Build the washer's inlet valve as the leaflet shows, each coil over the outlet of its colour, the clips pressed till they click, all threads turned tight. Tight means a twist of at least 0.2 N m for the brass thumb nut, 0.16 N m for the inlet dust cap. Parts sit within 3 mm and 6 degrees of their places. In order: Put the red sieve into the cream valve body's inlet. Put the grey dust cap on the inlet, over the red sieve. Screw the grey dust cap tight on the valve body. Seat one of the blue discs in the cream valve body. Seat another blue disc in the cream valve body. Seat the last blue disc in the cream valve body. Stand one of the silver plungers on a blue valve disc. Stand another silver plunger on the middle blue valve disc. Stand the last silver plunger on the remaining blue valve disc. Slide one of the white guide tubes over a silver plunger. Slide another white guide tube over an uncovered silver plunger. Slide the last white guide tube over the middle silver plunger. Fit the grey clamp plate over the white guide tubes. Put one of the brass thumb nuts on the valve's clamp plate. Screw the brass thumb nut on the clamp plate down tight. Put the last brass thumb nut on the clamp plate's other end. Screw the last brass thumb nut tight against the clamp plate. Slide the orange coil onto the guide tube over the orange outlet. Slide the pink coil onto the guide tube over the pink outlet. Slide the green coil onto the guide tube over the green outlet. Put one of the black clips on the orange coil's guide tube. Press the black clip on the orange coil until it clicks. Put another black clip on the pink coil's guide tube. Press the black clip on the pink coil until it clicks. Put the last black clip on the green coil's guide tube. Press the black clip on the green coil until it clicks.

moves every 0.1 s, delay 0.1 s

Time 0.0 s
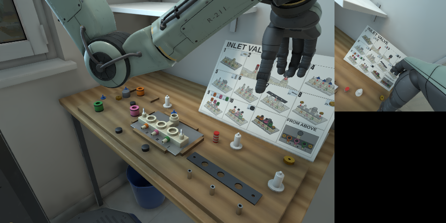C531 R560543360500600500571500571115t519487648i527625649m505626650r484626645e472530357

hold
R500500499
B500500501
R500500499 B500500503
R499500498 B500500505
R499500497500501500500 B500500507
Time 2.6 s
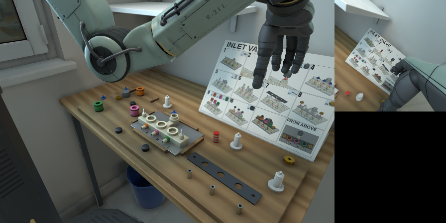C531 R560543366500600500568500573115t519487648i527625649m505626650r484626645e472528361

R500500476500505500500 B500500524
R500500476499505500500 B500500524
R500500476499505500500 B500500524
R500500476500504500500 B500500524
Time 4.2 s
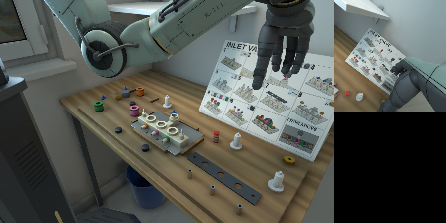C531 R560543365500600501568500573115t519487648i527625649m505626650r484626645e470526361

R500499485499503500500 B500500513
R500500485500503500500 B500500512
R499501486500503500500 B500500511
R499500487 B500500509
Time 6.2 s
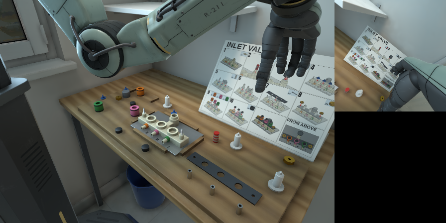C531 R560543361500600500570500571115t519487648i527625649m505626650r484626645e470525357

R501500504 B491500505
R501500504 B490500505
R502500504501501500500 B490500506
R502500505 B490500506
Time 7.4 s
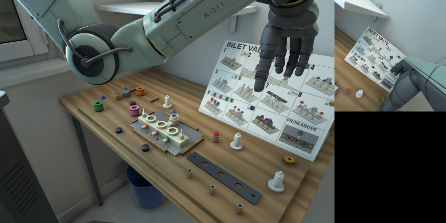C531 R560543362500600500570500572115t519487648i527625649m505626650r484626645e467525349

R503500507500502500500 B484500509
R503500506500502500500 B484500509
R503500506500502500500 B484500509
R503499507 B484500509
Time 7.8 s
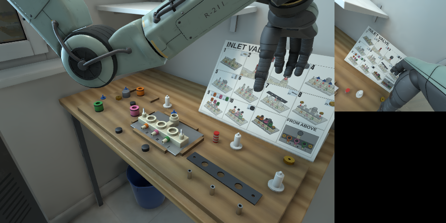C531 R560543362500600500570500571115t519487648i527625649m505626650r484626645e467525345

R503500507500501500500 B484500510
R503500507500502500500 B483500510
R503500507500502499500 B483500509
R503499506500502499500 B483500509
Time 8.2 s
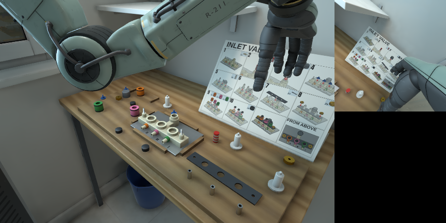C531 R560543363500600500570500572115t519487648i527625649m505626650r484626645e466525341

R503500506500502500500 B483500510
R503500507500502500500 B483500510
R503500507500502500500 B483500510
R503500506500502500500 B483500510
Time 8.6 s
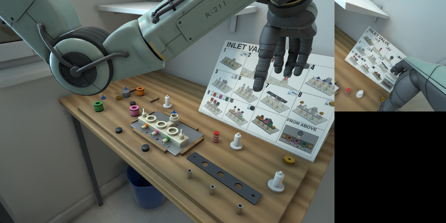C531 R560543362500600500570500572115t519487648i527625649m505626650r484626645e466524336

R503499506500502500500 B484500510
R503499506500502500500 B484500509
R504500506500502500500 B484500509
R504500506 B484500509
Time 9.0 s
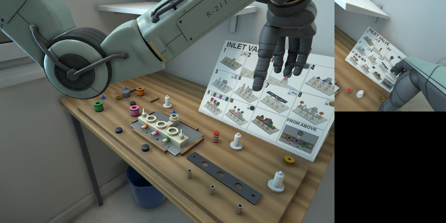C531 R560543362499600500570501571115t519487648i527625649m505626650r484626645e466524332

R503499506500502499500 B484500509
R503500505 B484500509
R502500505500502500500 B485500509
R503500505 B486500508
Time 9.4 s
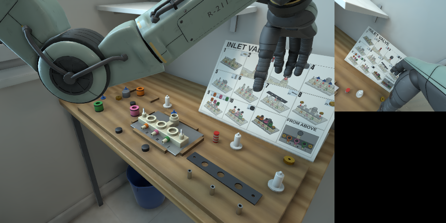C531 R559543362500600500570500571115t519487648i527625649m505626650r484626645e466524328

R503500505500501500500 B486500508
R503500505500502500500 B486500508
R503500504 B487500508
R502500504500501500500 B488500507
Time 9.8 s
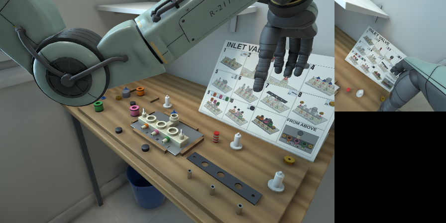C531 R560543362500600500570500572115t519487648i527625649m505626650r484626645e466523325

R502499504500502500500 B488500506
R502500503 B489500506
R502500503500501499500 B490500506
R502500503500501499500 B490500506
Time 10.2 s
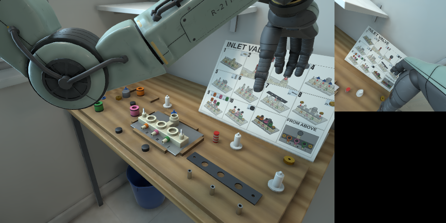C531 R560543361500600500570500571115t519487648i527625649m505626650r484626645e466523322

R502500503500502500500 B490500505
R502500502 B491500504
R502499502 B493500504
R502499502500501500500 B493500504
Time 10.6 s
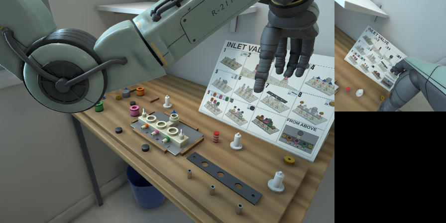C531 R560543361500600500570500571115t519487648i527625649m505626650r484626645e466522319

R502500502 B494500504
R501500501 B495500503
R501500500500501500500 B496500502
R501500500 B496500502
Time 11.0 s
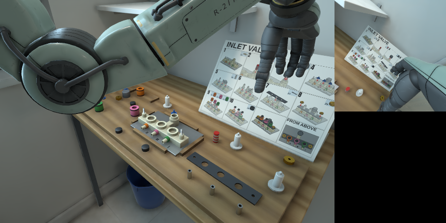C531 R560543360500600500571500571115t519487648i527625649m505626650r484626645e467522318

B497500501
R501499500 B498500501
hold
R500500499500501500500
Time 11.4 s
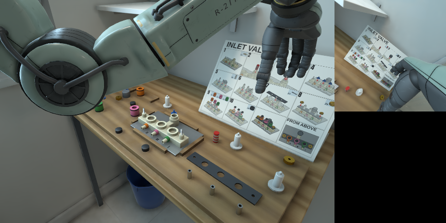C531 R560542360500600500571500571115t519487648i527625649m505626650r484626645e467522317

hold
hold
hold
R500501500
R500507500e500507500
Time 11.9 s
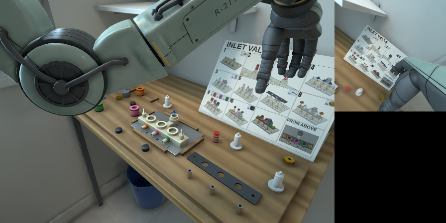C531 R560543360500600500571500570115t519487648i527625649m505626650r484626645e467522317

R500515500e500515500
R499521500e499520500
R500525500e498521500
R500522500e499520500
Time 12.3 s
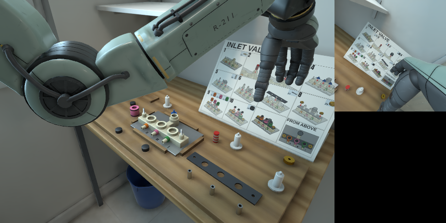C531 R560552360500600500571501570115t519487648i527625649m505626650r484626645e466530317

R500518500e500519500
R500517500e500519500
R500518500e500519500
R500514500e502518500
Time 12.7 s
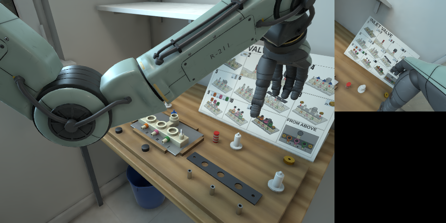C531 R560560360500600500571500570115t519487648i527625649m505626650r484626645e466538317

R500507500e502512500
hold
hold
R499500500
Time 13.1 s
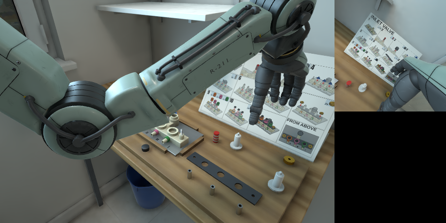C531 R561562360500600500571500570115t519487648i527625649m505626650r484626645e467541317

hold
hold
Ri499500500m500494500r500499500
Ri496500500m500466495r500479501
Ri494500500m501437471r500444487
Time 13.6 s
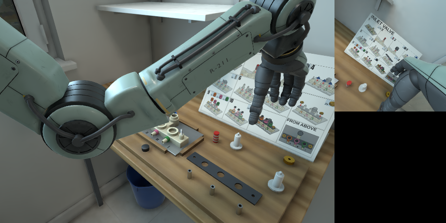C531 R560562360500600500571500570112t519487648i526625649m505613649r484620646e467541317

Ri494500499m502441450r502428452
Rm503467450r503452441
Rm502490471r502482456
Rm501498490
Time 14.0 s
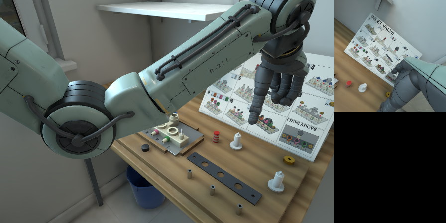C531 R560562360500600500571500570080t519487647i520620650m508553593r486549588e467541317

Rm500499497r500499492
Rt500501500i499500500m500500498r500501495
R495505505t500504501i500497500
R489512510t500508501i500494500
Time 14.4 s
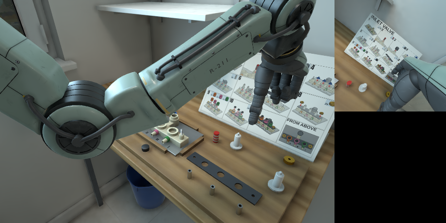C531 R560563360500600500571500570077t520489648i519619650m508552590r486549580e466542317

R482519517t500510501i500491500
R476525522t500510500i500491499
R472529525t500510500i500490500
R470531527t500510500i500490500
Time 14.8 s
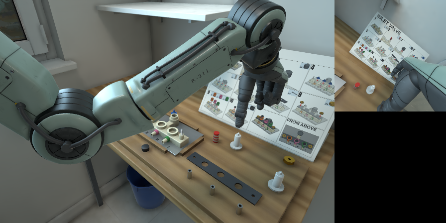C531 R551572368500600500571500570060t520500649i520607650m508553589r486549579e456548319

R473530525t500511500i500490500
R478527520t500511500i500490500
R484521514t500510500i500490500
R490515509t500510500i500489500
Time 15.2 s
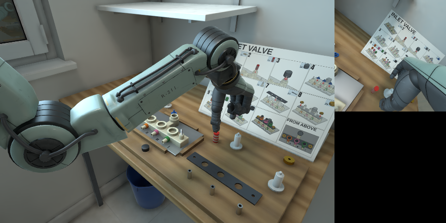C531 R539585378500600499571501570038t520515649i520593650m508553589r486549579e446553320

R495509505t500510500i501489500
R498505502t500510500i500495500
Rt500510500i500495500
Rt500505499i500491498m500500499
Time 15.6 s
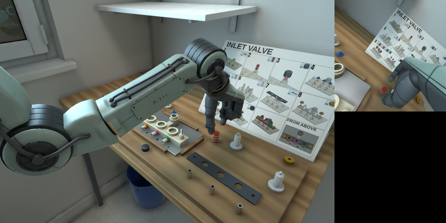C531 R537588379500600500571501570023t520526649i520584650m508552589r486549579e444554320

Rt500499500i500499500m500500501
Rt500501500i500501500m500500501
Rt500506499i500496499m499500500
Rt502520495i503481495m500500497r500500497
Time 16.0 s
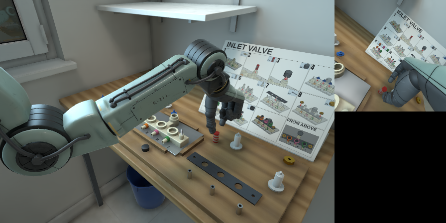C531 R537588379500600500571500570016t520531648i520579649m508552590r486549579e444554320

Rt500501500i500501500m500501500r500499500
Ri499508502m500500501r500500501
R500501500
R499508500
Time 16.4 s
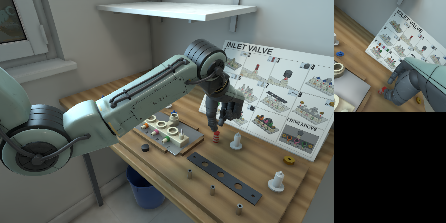C531 R538588379500600500571500570014t520533648i521580650m508553590r486548579e444554320

R499516500
R499516500
R500511500t500502500i500499500
Rt500505500i500496500
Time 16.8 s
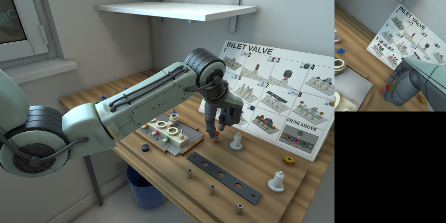C531 R537594379499600500571501570015t520532648i521580650m508552590r486549580e443554320

R500501500
Rt500504500i500496500
Rt500503500i501496500
Rt500503500i501496500
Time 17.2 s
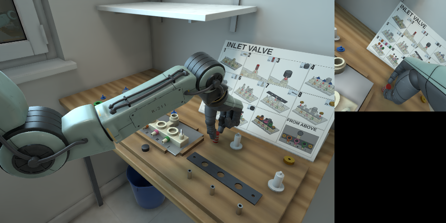C531 R537595379500600500571500570007t520538648i521575650m508552589r486549580e443554320

Rt499503500i500496500
Rt500503500i500496500
Rt500501499i500498499
Rt501504499i501496499m500500497r500500497
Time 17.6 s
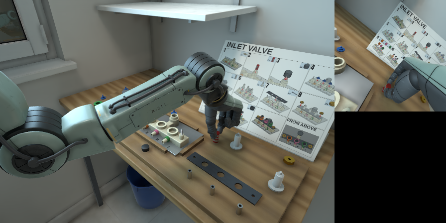C531 R537595379500600500571500570004t519539649i521573651m508552589r486549580e443554320

R500497500m500500496r500500496
R499493500t500505499i500496499
R498486501t500505499i500495499m500500496r500500497
R496481503m500500496r500500497
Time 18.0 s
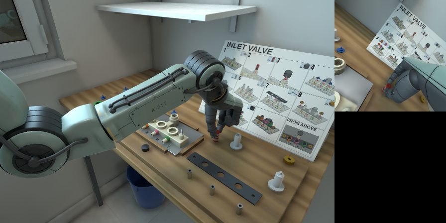C531 R537593379500600500571500570003t520539648i521572650m508552586r486549576e443554320

R487476509501500499500m500500496r500501497
R478475516
R471479521m500500498r500501498
R467485525500500500500
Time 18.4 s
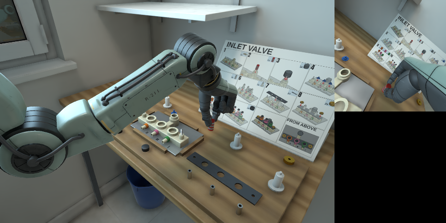C531 R528581386501600501571499570003t519539649i521572650m508553581r486550572e439555321

R465492526
R465495526501500500500
R467498525
R470500523501499499500
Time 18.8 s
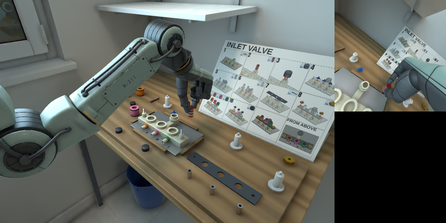C531 R512578396502600502572497570003t519539649i521572650m508553580r486550571e431557322

R477504516
R486508510
R494507505
R498505502
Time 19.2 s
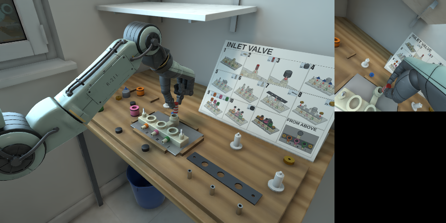C531 R505581401503600502571497570003t519539649i521572650m508553580r486550571e427558322

hold
hold
hold
hold
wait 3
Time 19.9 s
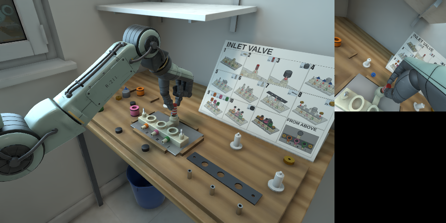C531 R505581401503600502571497570003t519539649i521572650m508553580r486550571e427558322

R499502499502500499500
R498505499503500498500
R499506499
R499507500
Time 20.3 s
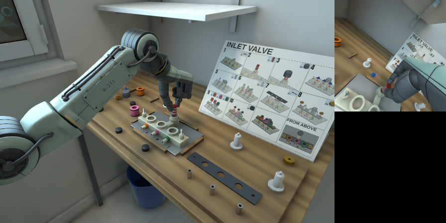C531 R505583401504600505571494570003t519539649i521572650m508553580r486550571e425559320

R500510500
R500512500
R500511500
R500509500t501504499i501496499
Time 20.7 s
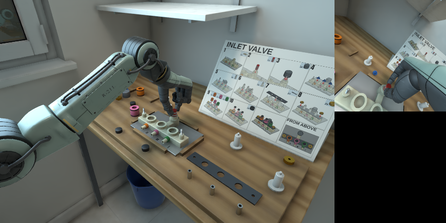C531 R505589401504600505571494570003t519539649i521572650m508553580r486550571e424560319

R500505500t500501500i500499500
Rt500499500i500501500
hold
Rt500499500i500501500
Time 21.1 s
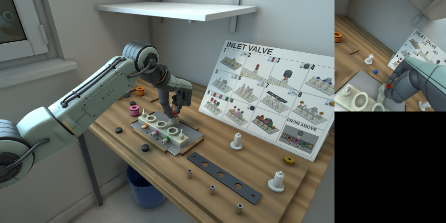C531 R505589401504600505571494570005t519538649i521573651m508553580r486550571e423560318

Rt500499500i500501500
Rt500497500i499503500
Rt500495500i499506500m500500503r500499502
Rt500496500r500499505
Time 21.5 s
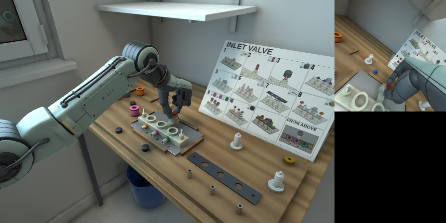C531 R505589401504600505571494570010t519535649i521576651m508553581r486550572e423560318

Rt500498500r500499506
Rm500500503r500499505
R500497500r500500503
R499494501500499500500m500500503r500500502
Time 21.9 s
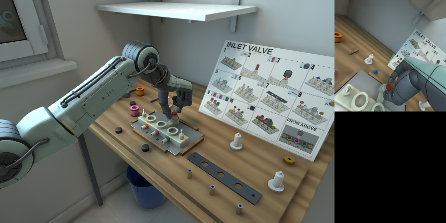C531 R505589401504600505571494570013t519533649i520580651m508553585r486548578e423560319

R496491505500494500500i500499499m500500503
R491488512500487500500
R483489522499484500500m500500503
R476493531499484501500t500498500i499502500
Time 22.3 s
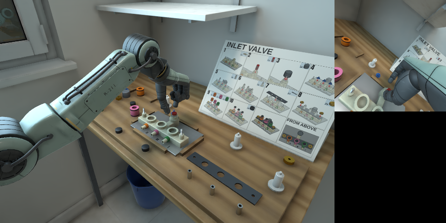C531 R498584408503600505556494583013t519533649i521579650m508552589r486548579e425559321

R471497537499484501500t500495500i499506500
R468498540499483500500t500492500i499508500
R467499541499483501500t500492500i499508500
R468500541499483501500
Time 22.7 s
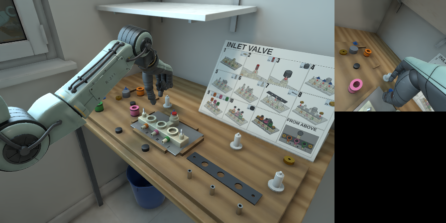C531 R483583426502600503533497595026t519525649i519588650m508552590r486548579e427557329

R468500541500483501500i500502500
R468500541500484501500
R468500541500484500500
R467501541500483500500
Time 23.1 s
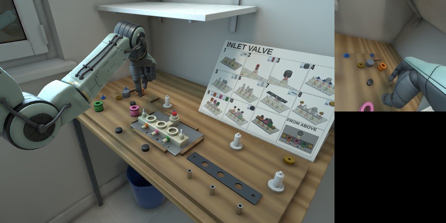C531 R470584441501600502511498599028t519523649i520589650m508552590r486548579e429553339

R468502541500483501500
R469504540500483501500
R473508535499484501500
R478512528500484500500
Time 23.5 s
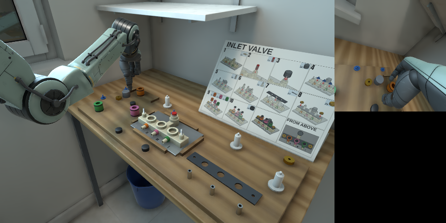C531 R454587459500600500481500598028t519523649i520589650m508552590r486548579e430546353

R486514518501487500500
R493514509500491501500
R498509503
R500504501501499500500
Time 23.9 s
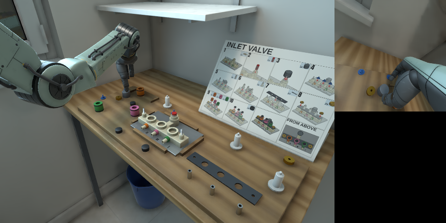C531 R451591463500600500470500595028t519523649i520589650m508552590r486548579e431543358

hold
hold
hold
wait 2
R500503499
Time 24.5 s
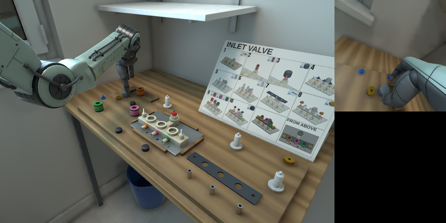C531 R451592463500600500470500595028t519523649i520589650m508552590r486548579e431543357

R500506498
R500510498
R500512499
R500511499
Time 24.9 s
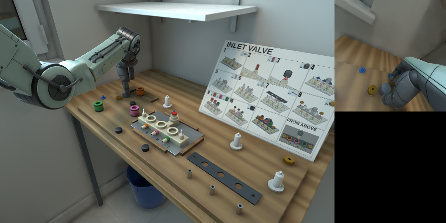C531 R451596462500600500470500595028t519523649i520589650m508552590r486548579e430544357

R500508500t501503500i500499500
Rt501506500i500495500
R500501500500499500500
Rt500505500i500495500
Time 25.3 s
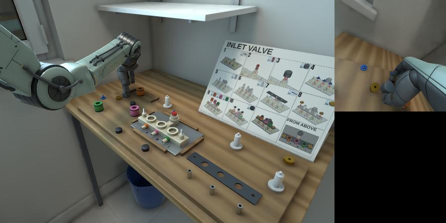C531 R451598462500600500469500595021t520528649i520585650m508552590r486548579e430544357

R500499500500500500500t500504500i501495500
Rt500504500i501495500
Rt500504500i501495500
Rt500503499i500497499m500500499
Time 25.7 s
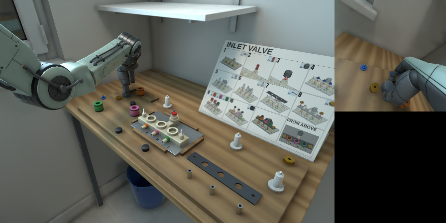C531 R451598462500600500469500595017t520531649i521582650m508552590r486548579e430544357

Rt500506498i500494498m500500496r500500497
Rt500507498i500493498r500500496
R500497500t501508499m500500496
R500492500i501493499m500500496r500500497
